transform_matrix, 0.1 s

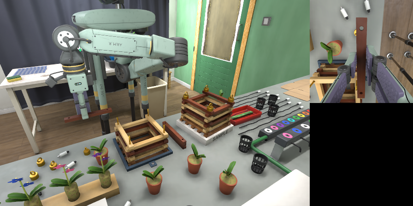R 523 -275 169, 0 -1 -100, -100 2 0, 15. Base. Camera 1097 -297 471, -79 41 -46, 47 88 -1
matrix: -0.019 -1.000 0.000 0.523 -1.000 0.019 -0.008 -0.275 0.008 0.000 -1.000 0.169; gripper: 0.015
base: 0.000 0.000 0.000

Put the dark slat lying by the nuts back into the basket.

matrix: -0.011 -1.000 -0.003 0.567 -1.000 0.011 0.004 -0.229 -0.004 0.003 -1.000 0.183; gripper: 0.009
